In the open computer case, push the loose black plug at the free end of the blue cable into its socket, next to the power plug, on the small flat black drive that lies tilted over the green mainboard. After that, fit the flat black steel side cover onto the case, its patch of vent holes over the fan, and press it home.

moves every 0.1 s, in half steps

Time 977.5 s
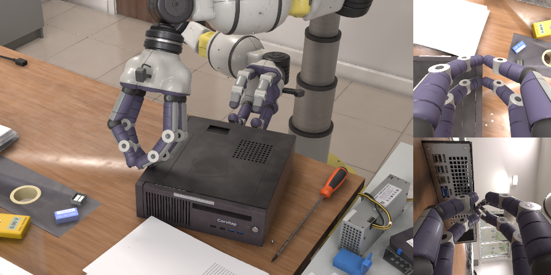C534 R527706590468489406504401511014t530480734i529520734m471520734r471481735e483721763 L468701531484587453405500532000t530514731i529492732m471489731r471511731e589632618

Li500495502m500495502r500504501
Lt500503501r500503501
Lt500490497i500514494m500512495r500485494
L502502499t500477491i500531484m500529486r500469485
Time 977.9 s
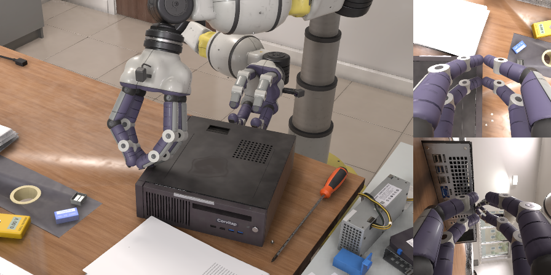C534 R527706590468489406504401511014t530480734i529520734m471520734r471481735e483721763 L468701531484587453405500532000t530513731i529493731m471489731r471510731e589632618

L503502497t500473487i500536478m500536480r500463479
Lt500480490i500529484m500529485r500471484
L502500499t500487493i500521489m500520490r500478489
Lt500493496i500513494m500512494r500487494
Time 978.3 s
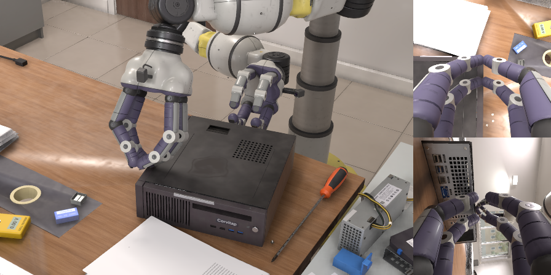C534 R527706590468489406504401511014t530480734i529520734m471520734r471481735e483721763 L468701530484587453405500532000t530512731i529493731m471490730r471509731e590632617

Lt500499499i500505498m500504498r500495498
Lt500504501i500496501m500496501r500503501
Lt500505501i500494502m500495502r500504502
Lt500503501
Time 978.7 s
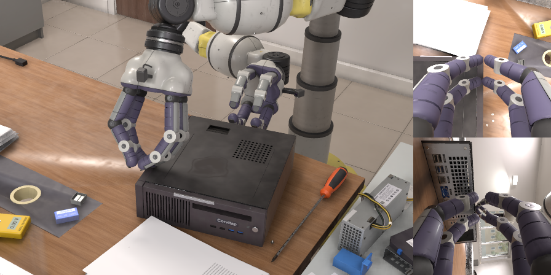C534 R527706590468489406504401511014t530480734i529520734m471520734r471481735e483721763 L468700530484587453405500532003t530517732i529489733m471487731r471513732e590632617

Lt500490496i500513494m500513495r500486494
Lt500477490i500531484m500529486r500469484
L500502500t500474487i500537478m500536479r500463478
Lt500481490i500529484m500529484r500470483
Lt500487494i500521490m500520490r500478489
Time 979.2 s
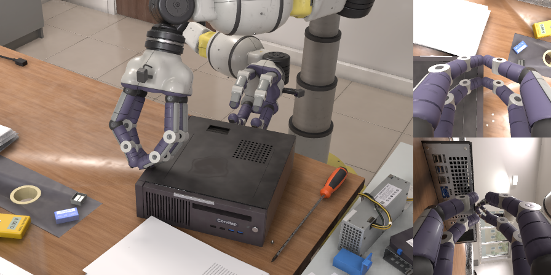C534 R527706590468489406504401511014t530480734i529520734m471520734r471481735e483721763 L468701530484587453405500532000t530512731i529493731m471490730r471509731e590632617

L500500500t500493497i500513494m500512495r500487494
Lt500499499i500505498m500504498r500495497
Lt500505501i500496502m500496502r500503501
Lt500505502i500495503m500495503r500504502
Lm500495502
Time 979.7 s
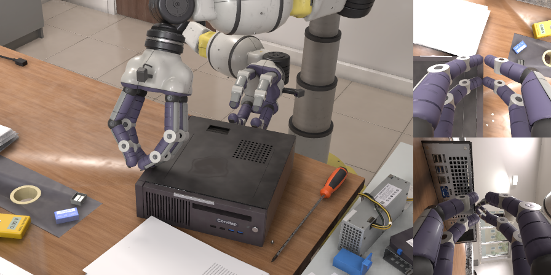C534 R527706590468489406504401511014t530480734i529520734m471520734r471481735e483721763 L468700530484587453405500532003t530517732i529489733m471488732r471513733e590632617

Lt500491497i500512495m500509496r500488495
Lt500478491i500530484m500526487r500471485
Lt500473487i500537478m500535480r500463478
Lt500479489i500530482m500529483r500470482
Lt500486492i500522487m500521489r500478488
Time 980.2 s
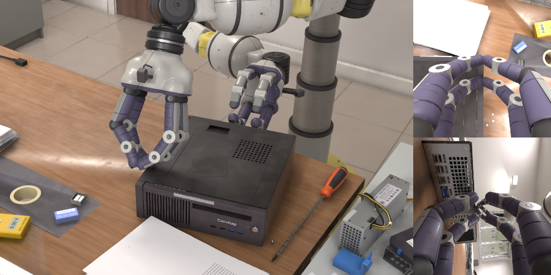C534 R527706590468489406504401511014t530480734i529520734m471520734r471481735e483721763 L468701530484587453405500532000t530512731i529493732m471490730r471509731e590632617

Lt500492496i500514493m500513494r500486493
Lt500498498i500506497m500505498r500493497
Lt500503501i500498501m500497502r500501501
Lt500505502i500495502m500495503r500504502
Li500495502
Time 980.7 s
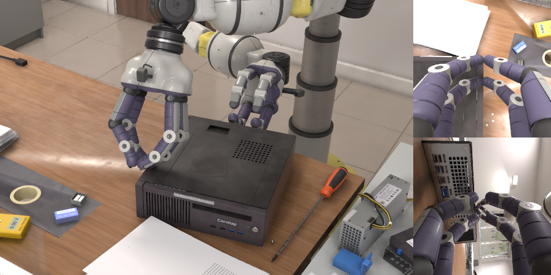C534 R527706590468489406504401511014t530480734i529520734m471520734r471481735e483721763 L468700530484587453405500532000t530516732i529490732m471488731r471512732e590632617

Lt500495498i500506497m500504498r500493497
Lt500481492i500525488m500521489r500476488
Lt500472486i500538478m500535479r500463478
Lt500478489i500532482m500531483r500469482
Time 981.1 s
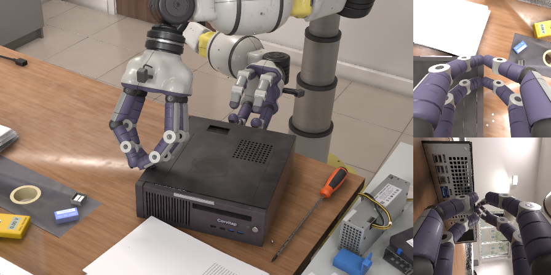C534 R527706590468489406504401511014t530480734i529520734m471520734r471481735e483721763 L468701530484587453405500532000t530512731i529493731m471490730r471509730e590632617

Lt500484493i500524488m500522489r500477488
Lt500490496i500516493m500514494r500485493
Lt500496498i500508497m500506498r500493497
Lt500502500i500499500m500499501r500501500
Lt500505501i500495502m500495503r500504502
hold
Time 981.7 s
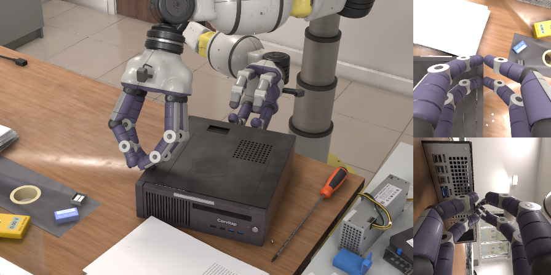C534 R527706590468489406504401511014t530480734i529520734m471520734r471481735e483721763 L468700530484587453405500532001t530516732i529489733m471488731r471513732e590632617

Lt500495499i500506498m500504499r500494498
Lt500482493i500525488m500522490r500476489
Lt500472486i500539477m500535479r500463478
Lt500478488i500532481m500530482r500468481
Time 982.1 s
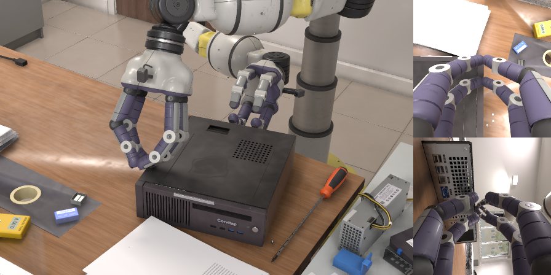C534 R527706590468489406504401511014t530480734i529520734m471520734r471481735e483721763 L468701530484587453405500532000t530512731i529493732m471490730r471509731e590632617

Lt500484492i500524487m500522488r500477487
Lt500491495i500516492m500514493r500485492
L500502500t500496498i500508496m500506497r500493497
Lt500502500i500499500m500499501r500500501
L502502499t500505501i500495502m500495503r500504502
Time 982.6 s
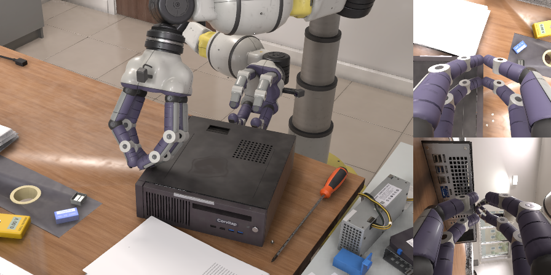C534 R527706590468489406504401511014t530480734i529520734m471520734r471481735e483721763 L468701531484587453405500532000t530514731i529491732m471489731r471511732e590632617

L503502497
Lt500496499i500505498m500502499r500495498
Lt500483494i500523489m500519491r500477489
Lt500473488i500536479m500532482r500464480
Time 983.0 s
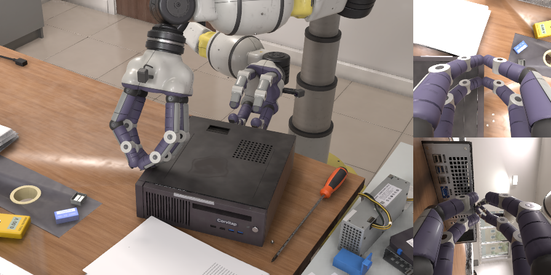C534 R527706590468489406504401511014t530480734i529520734m471520734r471481735e483721763 L469701530484587453405500532000t530512731i529493732m471490730r471510731e590632617

Lt500478490i500531483m500529485r500470483
Lt500486493i500523488m500520490r500478488
Lt500492496i500515493m500512494r500486493
Lt500498498i500507497m500504498r500494497
Lt500503501i500498501m500496502r500502501
Lt500505501i500495502m500494503r500503502
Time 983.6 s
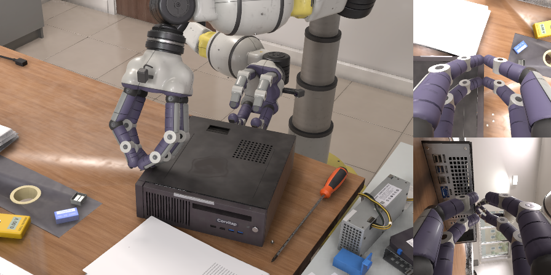C534 R527706590468489406504401511014t530480734i529520734m471520734r471481735e483721763 L469701530484587453405500532000t530515732i529491732m471489730r471512732e590632617

Lm500495503
Lt500497499i500504498m500501500r500496498
Lt500483494i500522490m500518492r500478490
Lt500473488i500536480m500532483r500465480
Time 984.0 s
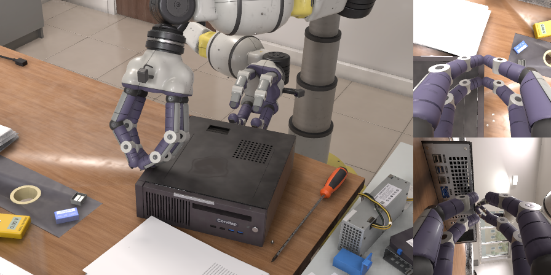C534 R527706590468489406504401511014t530480734i529520734m471520734r471481735e483721763 L469701530484587453405500532000t530512731i529493732m471490730r471510731e590632617

L500502500t500476488i500534480m500532482r500466480
Lt500483491i500527485m500524487r500474485
Lt500489494i500519490m500515492r500482490
Lt500495497i500510495m500508496r500490495
Lt500500499i500502499m500500501r500497499
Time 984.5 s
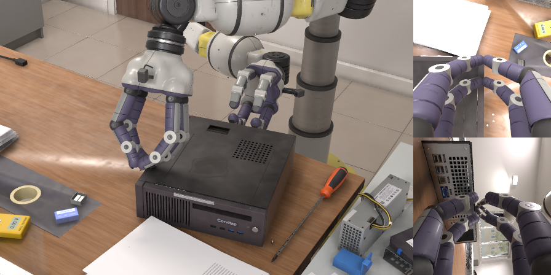C534 R527706590468489406504401511014t530480734i529520734m471520734r471481735e483721763 L469701530484587453405500532000t530513731i529493731m471491730r471511731e591632617

Lt500505501i500495502m500494503r500503502
Li500495502r500503502
Lt500501500i500499500m500498501r500499500
Lt500486495i500519491m500516493r500480491
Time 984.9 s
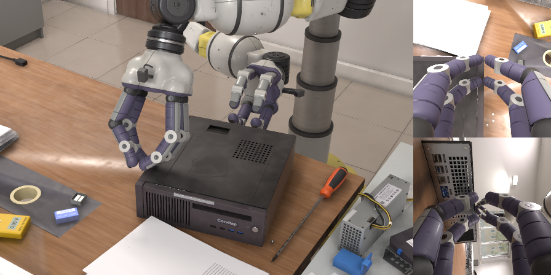C534 R527706590468489406504401511014t530480734i529520734m471520734r471481735e483721763 L469701530484587453405500532003t530517732i529489733m471489731r471513733e591632617

Lt500474489i500535481m500532484r500464481
Lt500475488i500534480m500534481r500464479
Lt500483491i500526485m500525486r500472484
Lt500489495i500519491m500517492r500480490
Lt500495497i500510495m500509496r500488494
Lt500501500i500502500m500501500r500496499
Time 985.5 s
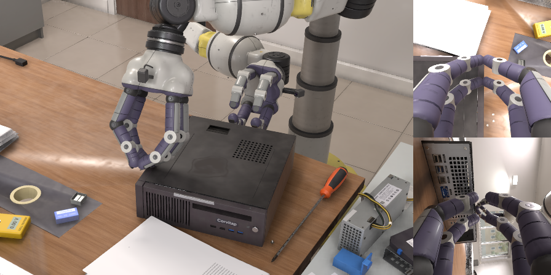C534 R527706590468489406504401511014t530480734i529520734m471520734r471481735e483721763 L469701530484587453405500532000t530513731i529492731m471491730r471511732e591632617

Lt500505502i500495503m500494503r500503502
Li500495502r500503501
Lt500501501i500498501m500497502r500501500
Lt500487494i500517491m500513493r500483491
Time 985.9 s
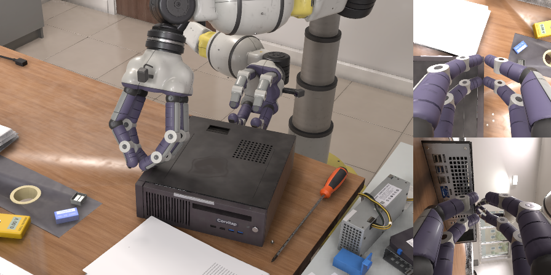C534 R527706590468489406504401511014t530480734i529520734m471520734r471481735e483721763 L469700530484587453405500532001t530516733i529489733m471489731r471513733e591632617

Lt500475488i500534481m500529484r500467481
Lt500475487i500535479m500533481r500464479
Lt500482491i500526485m500524487r500473485
Lt500489494i500518491m500516492r500481491
Lt500495497i500510495m500508496r500489495
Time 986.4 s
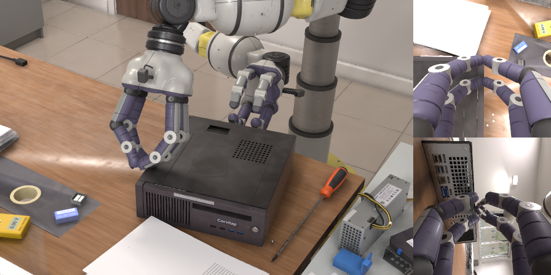C534 R527706590468489406504401511014t530480734i529520734m471520734r471481735e483721763 L469701530484587453405500532000t530512731i529493731m471491730r471510731e591632617

Lt500501499i500502499m500501500r500496499
Lt500505501i500494502m500494503r500504502
Lt500504502i500495503r500503502
Lt500501501i500498502m500497502r500500501
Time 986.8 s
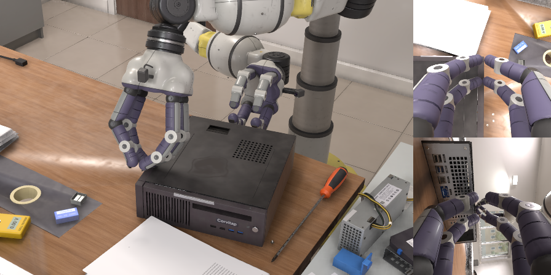C534 R527706590468489406504401511014t530480734i529520734m471520734r471481735e483721763 L469701530484587453405500532004t530517732i529488733m471488731r471514733e591632617

Lt500487495i500517492m500515494r500482492
Lt500475489i500534481m500530485r500466482
Lt500475487i500536478m500535480r500463478
L502502499t500482491i500527485m500526486r500471484
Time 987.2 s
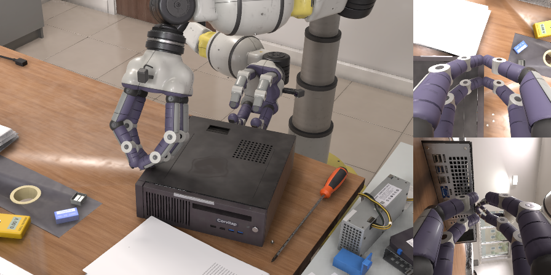C534 R527706590468489406504401511014t530480734i529520734m471520734r471481735e483721763 L469701530484587453405500532000t530511731i529493731m471491730r471510731e591632617

Lt500489494i500519490m500518491r500479489
L504500499t500495497i500511495m500510496r500487494
Lt500500499i500503499m500501500r500495498
Lt500505502i500495502m500493503r500503501
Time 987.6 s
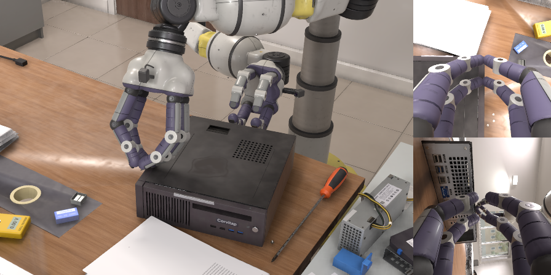C534 R527706590468489406504401511014t530480734i529520734m471520734r471481735e483721763 L469701530484586452405500532000t530514731i529492732m471490730r471512732e591632616

hold
hold
L502502499500500500500t500489496i500515493m500511495r500484493
Lt500476489i500532483m500527485r500468483
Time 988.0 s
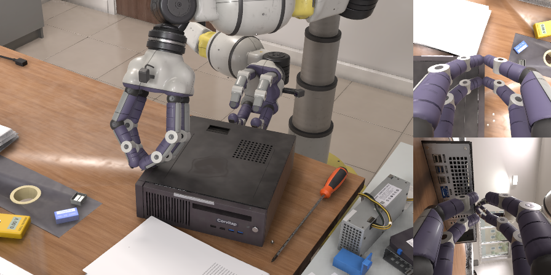C534 R527706590468489406504401511014t530480734i529520734m471520734r471481735e483721763 L469701530484587453405500532000t530515732i529491732m471490731r471512732e591632616

Lt500474487i500536479m500534480r500463478
Lt500481490i500528484m500525486r500470483
L502500499t500487494i500520490m500517492r500478489
Lt500493497i500512495m500509496r500486494
Lt500499499i500504499m500501500r500494498
Lt500505501i500495502m500494503r500502501
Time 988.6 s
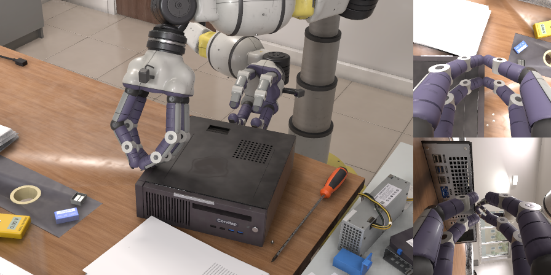C534 R527706590468489406504401511014t530480734i529520734m471520734r471481735e483721763 L469701530484587453405500532000t530513732i529492732m471491730r471511732e591632616

Li500495502m500494503r500503501
Lr500502501
Lt500493498i500509496m500505498r500491496
Lt500480492i500527486m500521489r500473487
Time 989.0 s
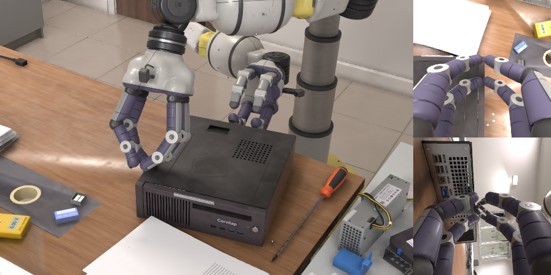C534 R527706590468489406504401511014t530480734i529520734m471520734r471481735e483721763 L469701530484587453405500532000t530515732i529490733m471490731r471513732e591632616

Lt500472486i500539477m500534480r500462477
Lt500479490i500530483m500526485r500469483
Lt500486493i500522489m500518491r500477488
Lt500492496i500514493m500510495r500486493
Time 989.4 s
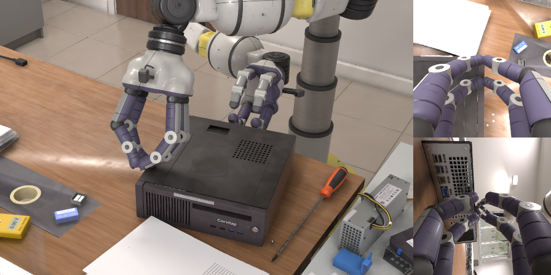C534 R527706590468489406504401511014t530480734i529520734m471520734r471481735e483721763 L469701530484587453405500532000t530512731i529493731m471492729r471511731e591632616

Lt500498499i500505498m500502500r500493498
Lt500504501i500497502m500494503r500501501
Lt500505501i500495502m500494503r500502501
Lr500502501
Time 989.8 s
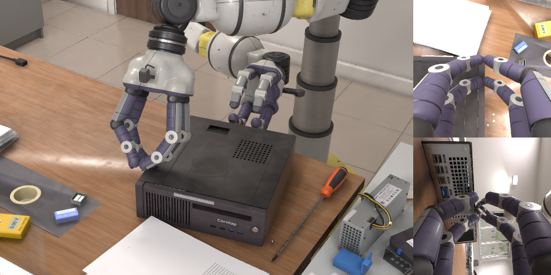C534 R527706590468489406504401511014t530480734i529520734m471520734r471481735e483721763 L469701530484587453405500532000t530516732i529490733m471490731r471513733e591632616

Lt500492497i500510495m500506497r500489495
Lt500479492i500528486m500521489r500473486
Lt500472487i500538478m500532480r500464478
Lt500479490i500531483m500526485r500470482
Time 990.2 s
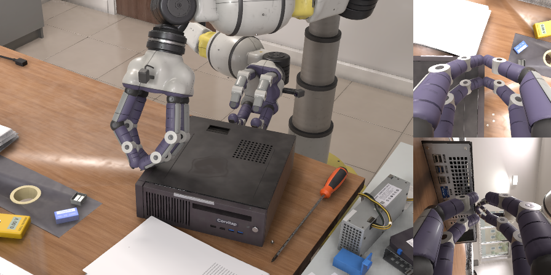C534 R527706590468489406504401511014t530480734i529520734m471520734r471481735e483721763 L469701530484587453405500532000t530512731i529493731m471492729r471511731e591632616

Lt500486493i500523488m500518491r500477488
Lt500492496i500515493m500510496r500485493
Lt500498498i500507497m500503499r500492497
Lt500503501i500498501m500495503r500500501
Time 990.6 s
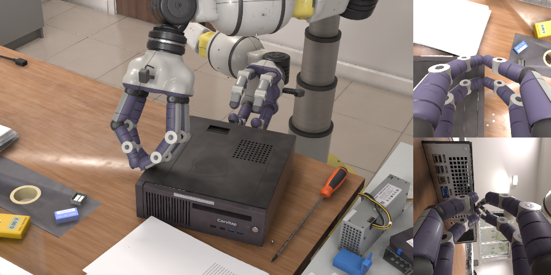C534 R527706590468489406504401511014t530480734i529520734m471520734r471481735e483721763 L469701530484587453405500532000t530513731i529493731m471491729r471512731e591632616

Lt500504501i500495502m500493503r500502502
Lt500503501m500494503
Lt500493497i500510496m500506497r500489495
Lt500480492i500528486m500523489r500472486
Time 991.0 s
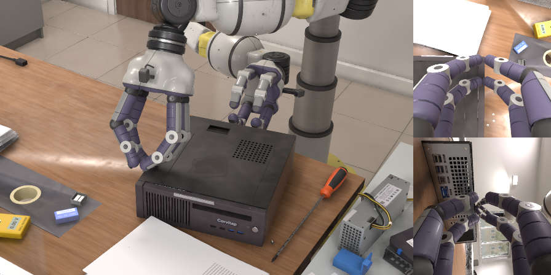C534 R527706590468489406504401511014t530480734i529520734m471520734r471481735e483721763 L469701530484587453405500532000t530515732i529491732m471489730r471512732e591632616

Lt500473487i500537478m500534481r500463478
Lt500479490i500530483m500527485r500468482
Lt500486493i500522488m500518491r500477488
Lt500492496i500514493m500510495r500485493
Lt500498498i500506497m500503499r500492496
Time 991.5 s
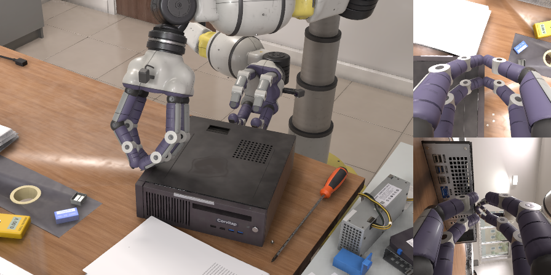C534 R527706590468489406504401511014t530480734i529520734m471520734r471481735e483721763 L469701530484587453405500532000t530512731i529492732m471491729r471511732e591632616

Lt500504500i500497501m500495502r500500501
Lt500505501i500495502m500494503r500502501
Lr500502501
Lt500494499i500508497m500505499r500491496
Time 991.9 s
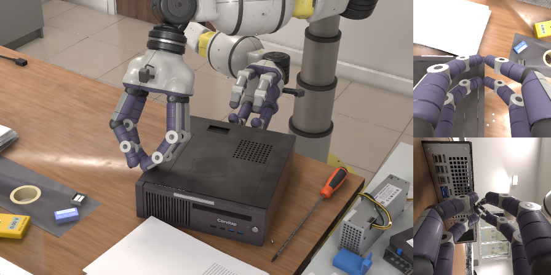C534 R527706590468489406504401511014t530480734i529520734m471520734r471481735e483721763 L469701530484587453405500532003t530517732i529488733m471489731r471514733e591632616

Lt500480493i500526487m500520490r500475487
Lt500472486i500539477m500533480r500463477
Lt500478489i500532482m500527484r500468481
Lt500485492i500524487m500519490r500476487
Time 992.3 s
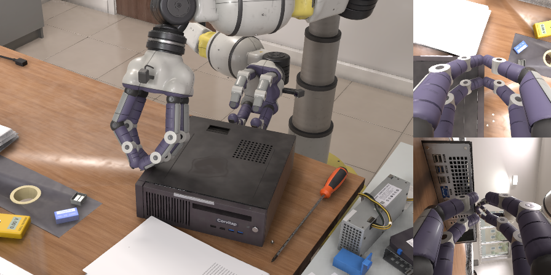C534 R527706590468489406504401511014t530480734i529520734m471520734r471481735e483721763 L469701530484587453405500532000t530512731i529493732m471492729r471511731e591632616

Lt500491495i500516492m500512494r500483492
Lt500497498i500508496m500504498r500491496
Lt500502500i500499500m500497502r500499500
L504492502t500505502i500495502m500493504r500503502
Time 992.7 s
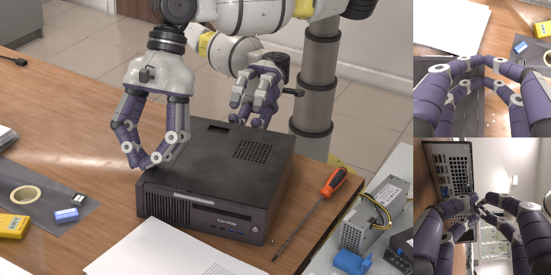C534 R527706590468489406504401511014t530480734i529520734m471520734r471481735e483721763 L469701530484587453405500532000t530515731i529491732m471490730r471512732e591632616

L508482504502500499500t500504501m500494503
L519480507506500498500t500499500i500502500m500499500r500498499
L533484512513500497500t500485494i500520491m500519491r500480491
L551490517519500495500t500474489i500535481m500535482r500464481
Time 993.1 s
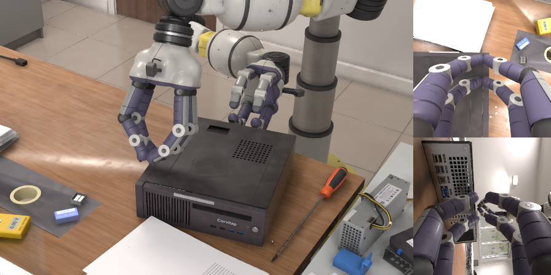C534 R527706590468489406504401511014t530480734i529520734m471520734r471481735e483721763 L475697533485589457405500532000t530513731i529493732m471489730r471509731e596631612

L568494519524500491500t500475487i500534479m500535481r500465480
L576500522528500490500t500482491i500526485m500526487r500474486
L580502524532500489500t500489494i500518490m500518491r500482491
L583504525532500489500t500495497i500510495m500510496r500490495
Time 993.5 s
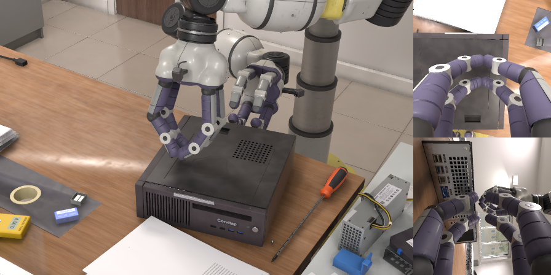C534 R527706590468489406504401511014t530480734i529520734m471520734r471481735e483721763 L492697538491596475405500532000t530512731i529493732m471490730r471509731e607632605

L583502525532500489500t500500499i500502499m500501499r500499499
L577504524531500487500t500505501i500495502m500495502r500505502
L569506520529500488500i500495502r500504502
L554512518524500491500t500501500i500499500m500500501r500499500
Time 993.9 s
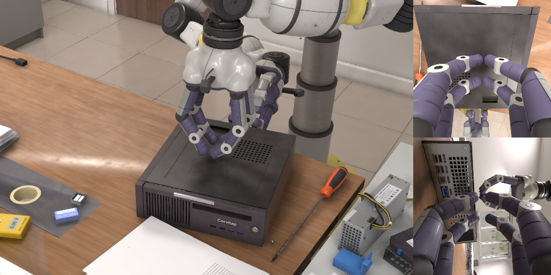C534 R527706590468489406504401511014t530480734i529520734m471520734r471481735e483721763 L508698544497600494405499533003t530517732i529489733m471486732r471513733e616633600

L539516512516500492500t500486495i500519491m500519492r500480491
L523520509510500494500t500474489i500535481m500535482r500465481
L509522505t500476488i500534480m500535480r500466480
L501522502t500483492i500526486m500526486r500474486
